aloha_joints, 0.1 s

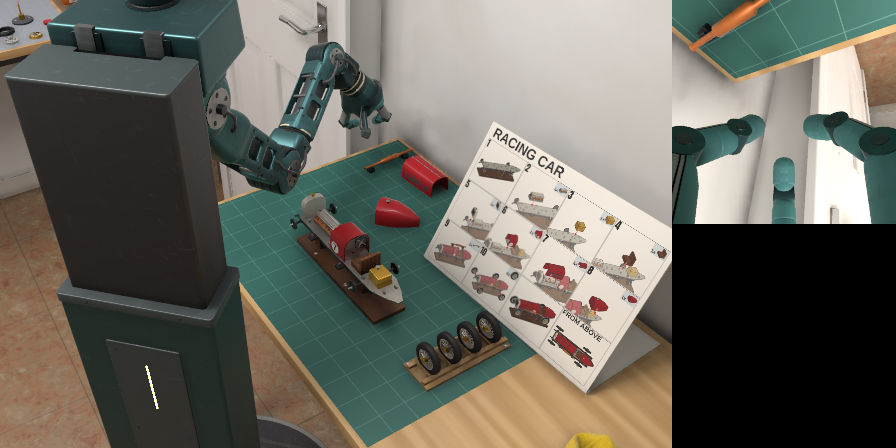R joints 11 35 89 -30 -91 -85, 664 -142 114, 61 7 -79, 14 97 19, 36, tips 0 -26 153, 23 13 153, -22 13 152. Torso joints 598. Base. Camera -813 -462 997, 76 20 -62, 25 -97 -2
[0.191, 0.616, 1.546, -0.516, -1.584, -1.489, 0.24, 0.000, -0.026, 0.153, 0.023, 0.013, 0.153, -0.022, 0.013, 0.152, 0.598, 0.000, 0.000, 0.000]

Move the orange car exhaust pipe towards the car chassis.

[0.216, 0.720, 1.350, -0.560, -1.530, -1.834, 0.25, 0.000, -0.027, 0.153, 0.023, 0.013, 0.152, -0.023, 0.013, 0.152, 0.598, 0.000, 0.000, 0.000]
